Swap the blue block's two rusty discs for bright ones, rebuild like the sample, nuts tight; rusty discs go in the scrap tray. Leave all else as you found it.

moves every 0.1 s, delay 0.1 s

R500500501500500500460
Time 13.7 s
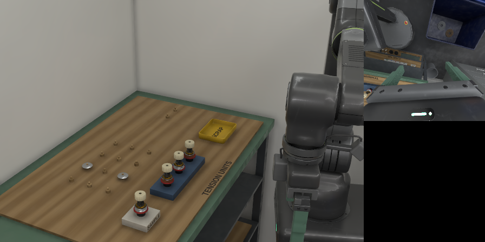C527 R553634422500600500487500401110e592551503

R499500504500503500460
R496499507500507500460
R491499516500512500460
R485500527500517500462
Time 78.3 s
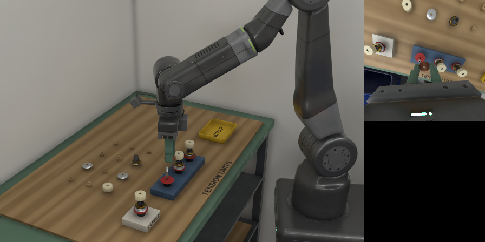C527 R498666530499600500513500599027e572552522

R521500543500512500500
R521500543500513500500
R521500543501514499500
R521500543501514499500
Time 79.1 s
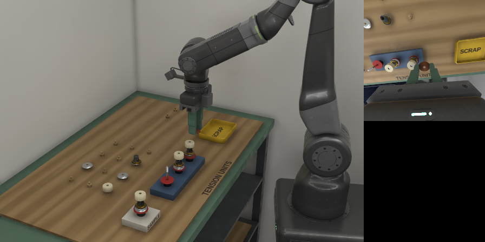C527 R516666568499600499553501585027e579551531

R521500543500515499500
R521500543500514499500
R521500543501514500500
R520502543501514500500
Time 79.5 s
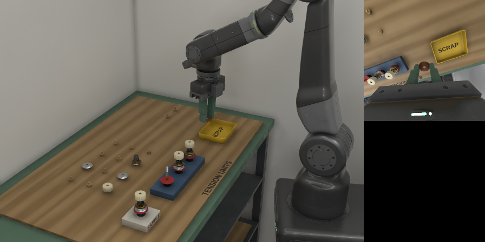C527 R524666585500600499568501573027e579551535

R520512544501514499500
R520523543501514499500
R518531538501512500500
R515534531501509500500
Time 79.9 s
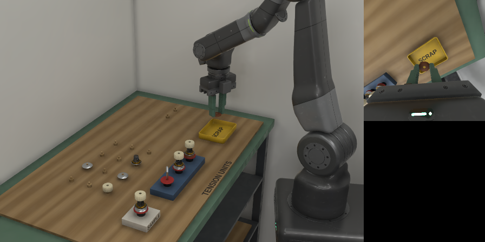C527 R533673604500600499582501557027e574553545

R509526518501505500500
R503515506
R501506499
R500502498500500500500
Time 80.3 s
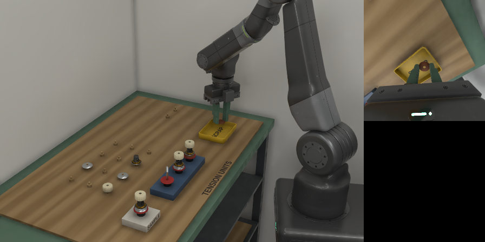C527 R536683611500600500585500552027e569557555

R500500499
hold
R501500499
R500504498
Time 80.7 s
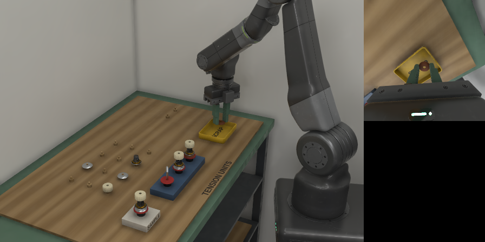C527 R536683611500600500586500552027e568557555

R499509496
R499511497
R500511499
R501507499
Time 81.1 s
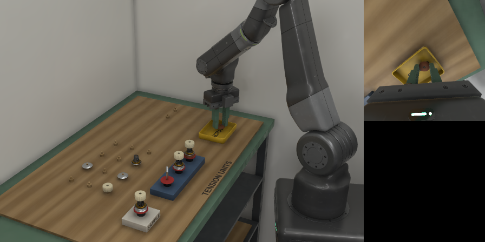C527 R536687610500600500585500552027e566559557

R500503499500500500510
R500500499500500500507
hold
hold
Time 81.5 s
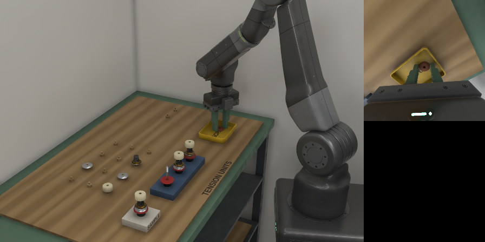C527 R536689610500600500585500552037e565559558

hold
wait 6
R500500498
hold
hold
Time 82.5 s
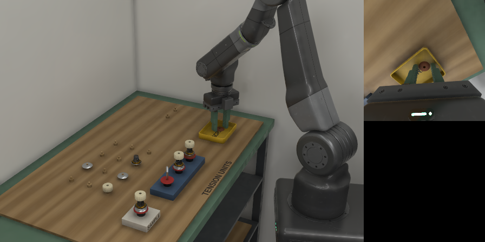C527 R535689610500600500585500552034e565559558

hold
R501491499500500500504
R500482499
R497475496500499500500
R491474490500496500500
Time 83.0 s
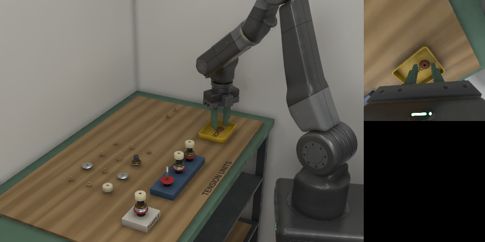C527 R535684609500600500585500552034e568557554

R480483479500492500500
R470494469500488500500
R465499465500486500500
R464500464500486500500
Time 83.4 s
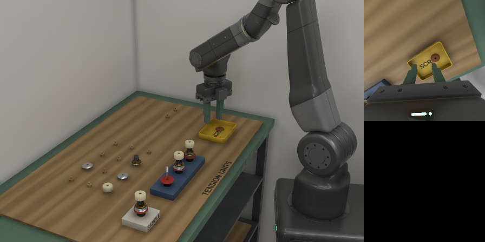C527 R525678599500600500577500564038e567556547

R464500463500487500500
R464500463500487501500
R464500464500486501500
R464499464499487500500
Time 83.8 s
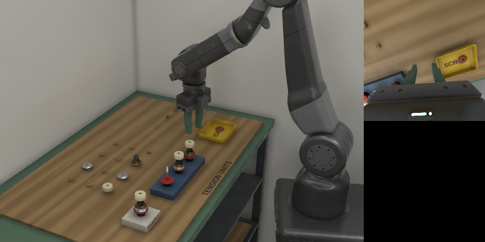C527 R511678585500600500565500576038e563556542

R464499464499488500500
R464500464500488501500
R464500464500488501500
R464499464499489501500
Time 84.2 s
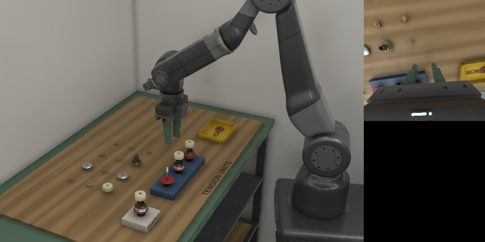C527 R495678570500600500549499587038e556558536

R464499464499490500500
R465500464500491500500
R465500464500491501500
R465500465499491501500
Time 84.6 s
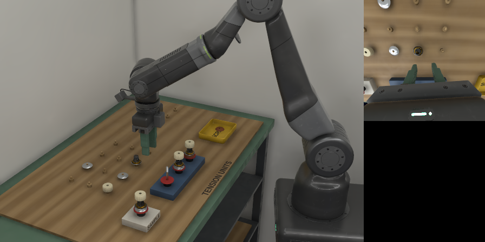C527 R479678554500600500534499594038e547562530

R468506468499492500500
R473512473500494500500
R484514484500497501500
R495513494
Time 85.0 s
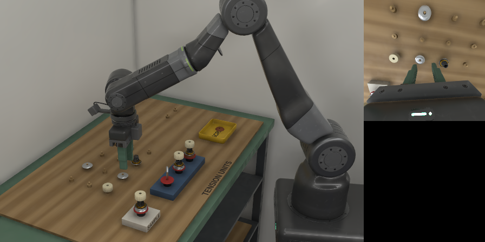C527 R463682539500600500522500598038e536569524

R501508499
R501502500
R501499500500499500500
hold
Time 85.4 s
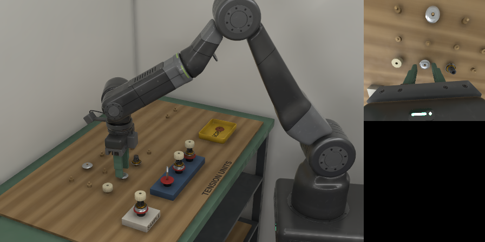C527 R463685538500600500522500598038e535569524

R501500501500500500500
hold
R501499500
R501498500
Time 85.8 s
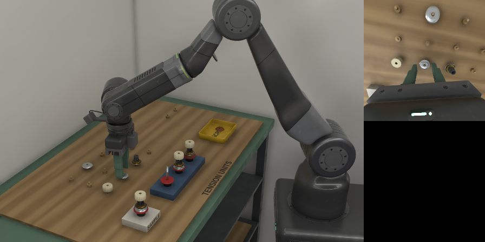C527 R463685538500600500521500598038e535569524

hold
R501499501
hold
hold
hold
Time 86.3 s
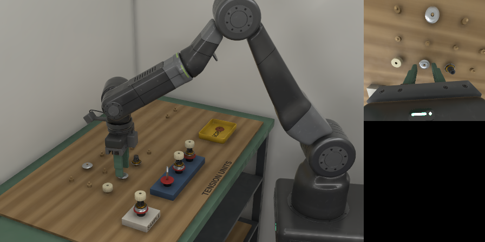C527 R463685538500600500521500598038e535569524

R501502500
R501505500
R501507500
R501506500
R501503500
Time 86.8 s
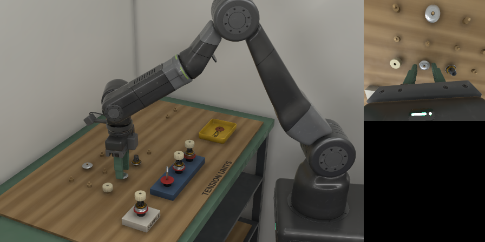C527 R463687538500600500521500598038e534570524

R501501500
hold
R501499500500500500482
hold
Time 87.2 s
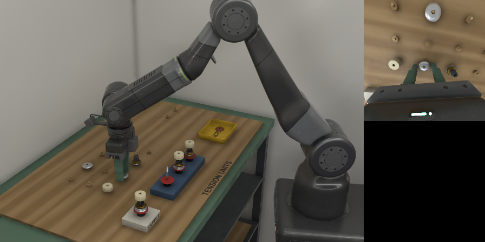C527 R463688538500600500521500598038e533570524

hold
hold
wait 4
R501494500
R501487500
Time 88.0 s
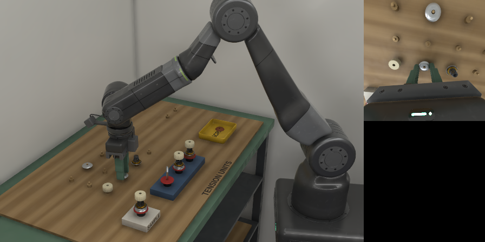C527 R463688538500600500521500598028e533570524

R504476499
R510467496500499500500
R521463490500498500500
R531466485500497500500
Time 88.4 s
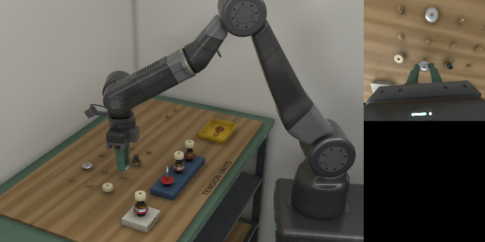C527 R465678538500600500521500598028e539566523

R537477483500495500500
R539489482500495499500
R539496482500495499500
R538499482500494500500
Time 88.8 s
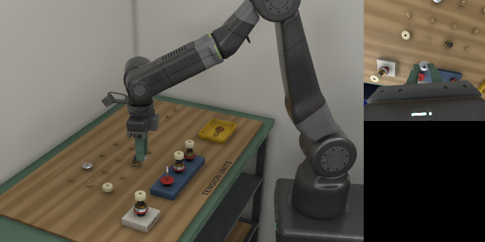C527 R480668530500600500515500599028e556557521

R533499485499495500500
R525500489499496500500
R513503494
R505504497
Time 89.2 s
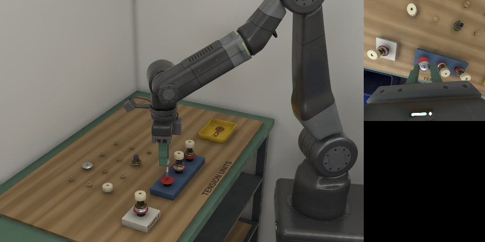C527 R493668524499600500507500600028e567553520

R501503499500500499500
hold
hold
hold
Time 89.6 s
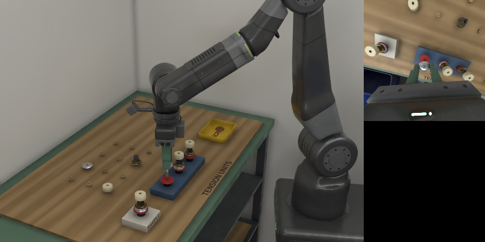C527 R494669523500600500507500600028e567553520

R501501501
R501502501
R501503500
R500505500
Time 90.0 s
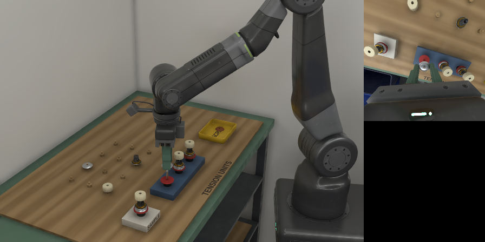C527 R495670523500600500507500600028e567554519

R500507500
R501508500
R501513500
R501517500
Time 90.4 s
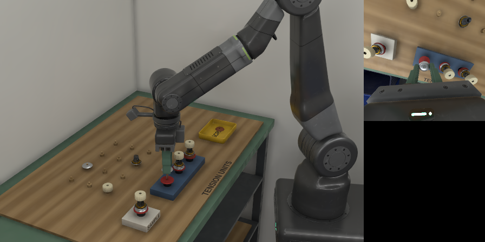C527 R495673523500600500507500600028e565554519

R500516500
R501512501
R501507501
R500503500
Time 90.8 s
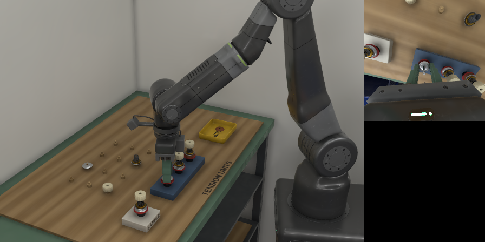C527 R494680523500600500507500600028e560556518

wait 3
R501499500500500500510
R501500500500500500509
hold
hold
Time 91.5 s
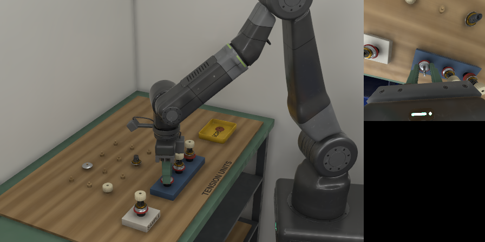C527 R494681523500600500507500600028e559556518

R501499501
hold
hold
hold
R501493500
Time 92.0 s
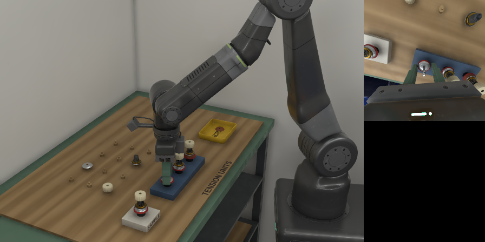C527 R494680523500600500507500600037e559556518

R501485500
R501474500
R500468501
R498475504500501500500
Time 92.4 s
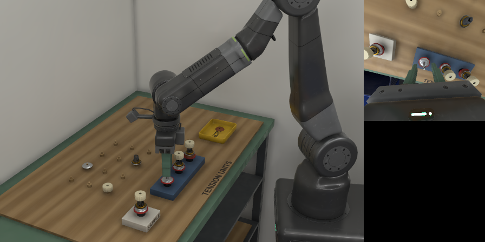C527 R494672523500600500507500600037e564555519

R494487510500503500500
R485495521500506500500
R478499531500509500500
R474500536500510500500
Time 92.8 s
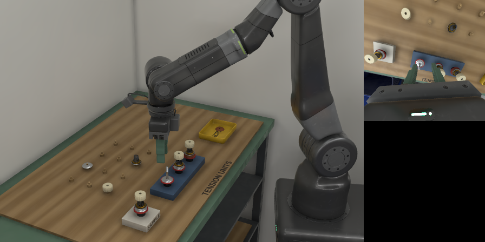C527 R490667530500600500513500599037e565554521

R473501537500510500500
R474506538501509500500
R475512537501508501500
R478522532500507501500
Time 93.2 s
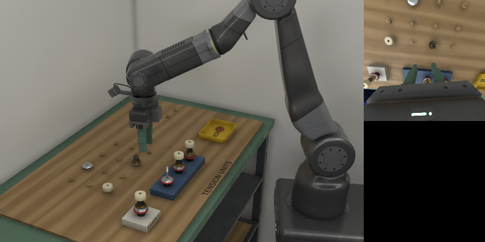C527 R476670548500600500529500596037e551560528

R482528525500506500500
R490523514
R497514505501501501500
R501505500
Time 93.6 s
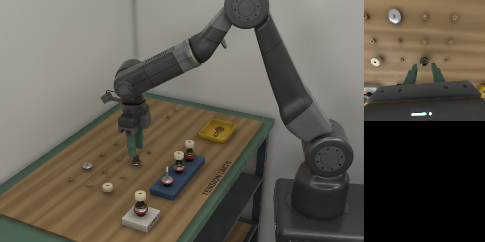C527 R471680555500600500534500594037e541565531

hold
hold
hold
R500507500
R500514500
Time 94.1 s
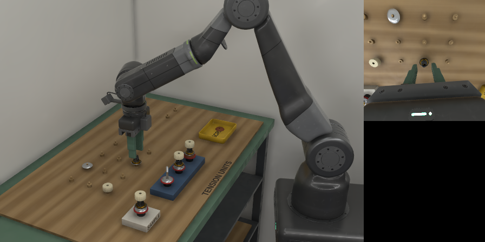C527 R471680555500600500534500594037e541565531

R501517500
R501514500
R501509499
hold
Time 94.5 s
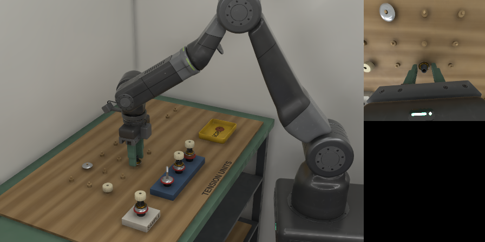C527 R471688555500600500534500594037e537568532

hold
R501499500500500500483
hold
hold
hold
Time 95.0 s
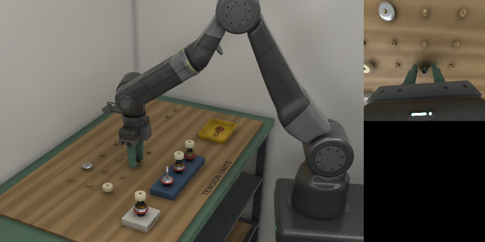C527 R471688555500600500534500594028e537568532

hold
hold
R501499500500500500492
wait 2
R501494500
R501487499
R503474497
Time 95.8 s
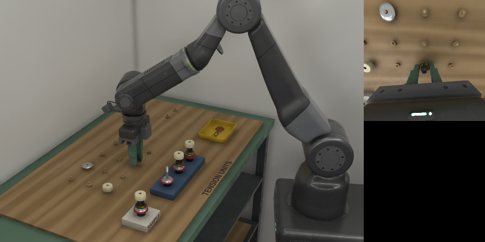C527 R471686555500600500534500594027e537568532

R506464493500499500500
R514461482500496500500
R522466471500493500500
R527479464500491500500
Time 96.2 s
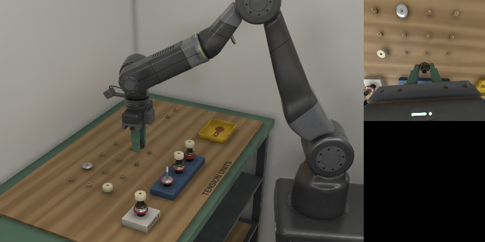C527 R476670548499600500529500596027e551560527

R530492460500490500500
R530498459499490499500
R530499460499490499500
R525500467500491500500
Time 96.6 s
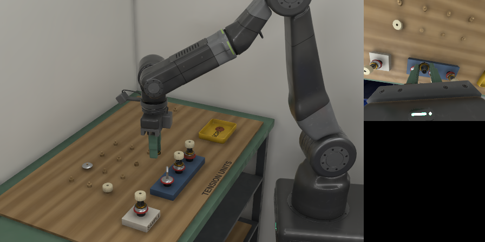C527 R489668530500600500514500599027e564555521

R519500476500493500500
R510502487499496500500
R503504496499498500500
R501503499
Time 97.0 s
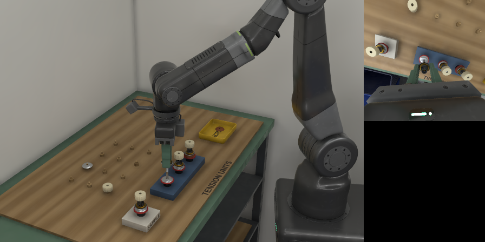C527 R494669523500600500507500600027e568553520

R501501500
hold
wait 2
R501501500
R501502500
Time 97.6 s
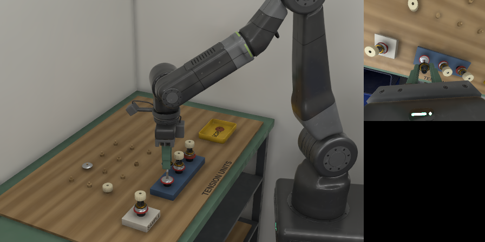C527 R494669523500600500506500600027e567554520

R501503500
R500505501
R500506501
R501508500
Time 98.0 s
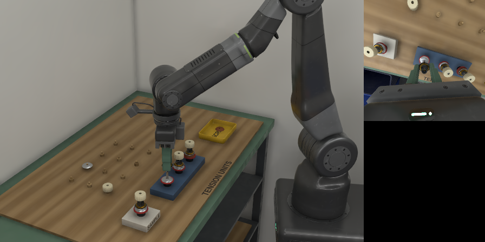C527 R494671523500600500506500600027e566554519

R501512500
R500514500
R500513500
R501511500
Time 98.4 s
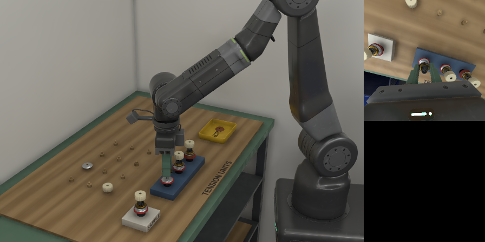C527 R494676523500600500506500600027e562555519

R501506500
R501502500
hold
hold
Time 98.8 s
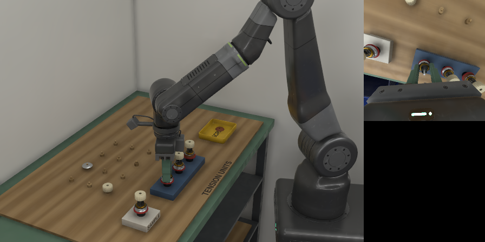C527 R494679523500600500506500600027e560556518

hold
R501500500500500500510
hold
hold
hold
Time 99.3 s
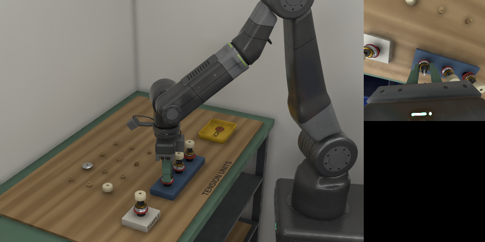C527 R494680523500600500506500600027e560556518

R500499501
hold
hold
R501500500
